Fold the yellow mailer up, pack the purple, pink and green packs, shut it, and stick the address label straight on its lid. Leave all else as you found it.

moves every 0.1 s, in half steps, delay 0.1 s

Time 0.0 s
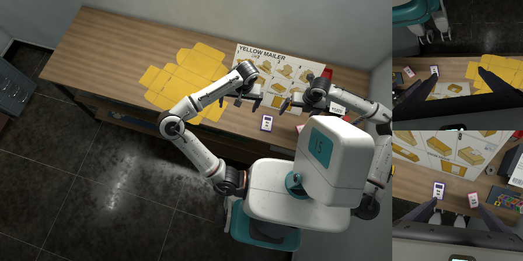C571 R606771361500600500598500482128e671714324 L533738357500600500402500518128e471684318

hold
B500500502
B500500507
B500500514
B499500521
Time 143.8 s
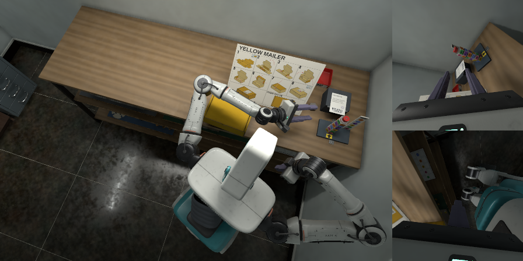C571 R582782299481597517435500424000e644739235 L626765362594530519483584448050e498743387

L523522512500500500506
L548542525
L559550530500502500500
L557546529
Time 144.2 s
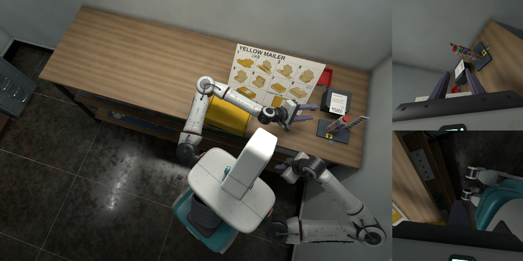C571 R582783299481597517435500424000e644739235 L632771366593530519483584448056e503748387

L560544528e541528490
L564542524e548526484
L569532520e551520479
L566528516e550518476
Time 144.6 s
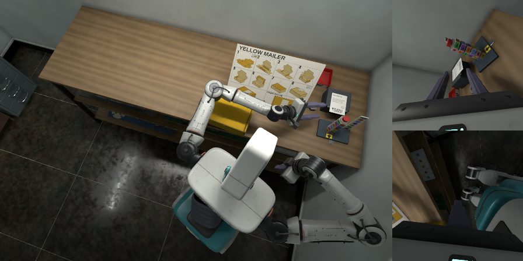C571 R582782299481597517435500424000e644739235 L646780371594530518483584448056e514754384

L540516509e533510483
L512504502
hold
L500498500
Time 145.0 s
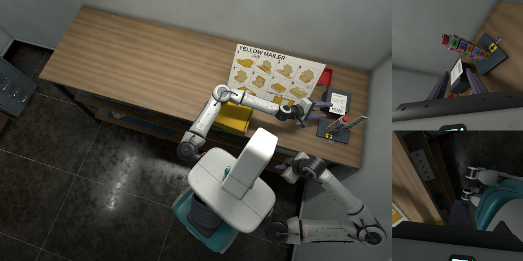C571 R582783299481597517435500424000e644739235 L653783373594530518483584448056e518755382

L504500502
L519504503
L536508505
L541512508498502499500
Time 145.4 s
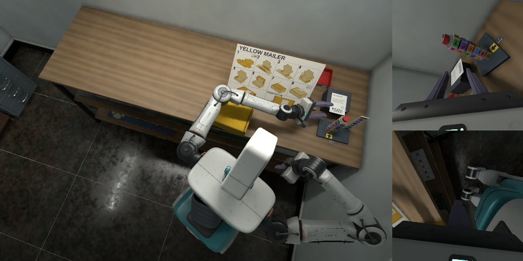C571 R582782299481597517435500424000e644739235 L656783373594530518483584448056e521756380

L537512508
L533512506
L531510505
L524508506
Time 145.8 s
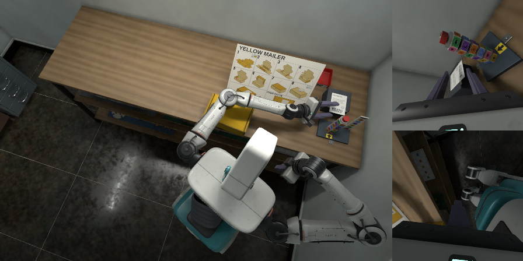C571 R582782299481597517435500424000e644739235 L664786375594530517483584448056e528757375

L518504505
L511502501501500498500
hold
hold
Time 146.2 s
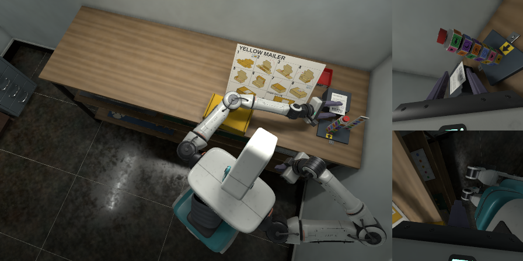C571 R582783299481597517435500424000e644739235 L667787375594529517483584448056e530758373

L500500500500500500460
L500500500500500500460
L500500500500500500460
hold
hold
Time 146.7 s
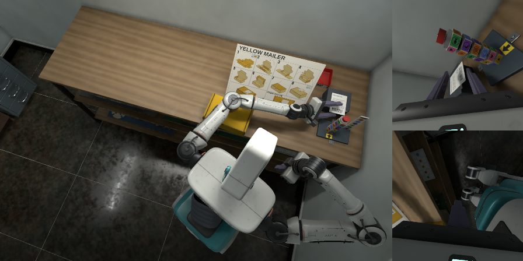C571 R582783299481597517435500424000e644739235 L667787375594529517483584448042e530758374

L499500502500500500460
L499500502500500500480
L500500500
hold
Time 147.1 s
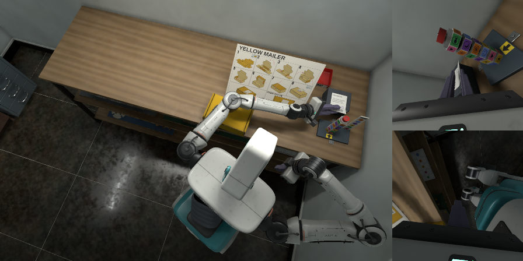C571 R582783299481597517435500424000e644739235 L667787376594529517483584448000e530758374

hold
L501498498
L501486498
L499468497
